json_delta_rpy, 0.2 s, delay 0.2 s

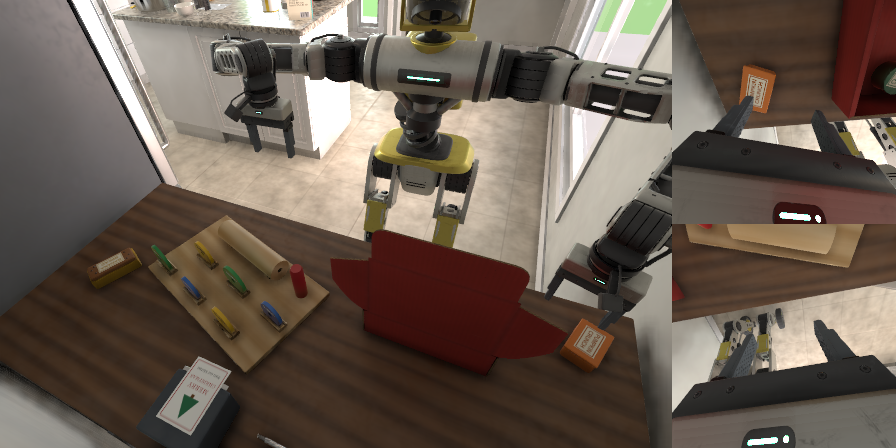R 310 -300 1053, 0 0 -100, 0 -100 0, 80. L 442 377 926, 0 0 -100, -37 -93 0, 82. Base. Camera 914 131 1519, -64 -30 -71, -37 93 -6

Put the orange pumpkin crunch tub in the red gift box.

{"left": {"position": {"x": -0.1, "y": 9.3, "z": -1.7}, "rotation": {"roll": 0.2, "pitch": 0.0, "yaw": -0.7}}}
